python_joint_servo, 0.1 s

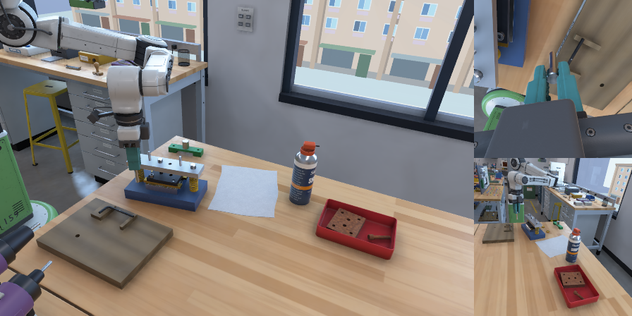R joints -45 75 90 106 -76 -94 -92, 746 -72 175, -1 0 -100, 52 -86 0, 14. Torso joints 593. Base. Camera 1278 -690 667, -31 80 -51, 92 38 4
arm.servo_j([-0.790, 1.314, 1.574, 1.851, -1.332, -1.638, -1.599])
arm.gripper.move(0.014)
torso.move(0.593)
base.move(0.000, 0.000, 0.000)

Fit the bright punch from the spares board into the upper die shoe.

arm.servo_j([-0.907, 1.351, 1.558, 1.815, -1.368, -1.640, -1.446])
arm.gripper.move(0.007)
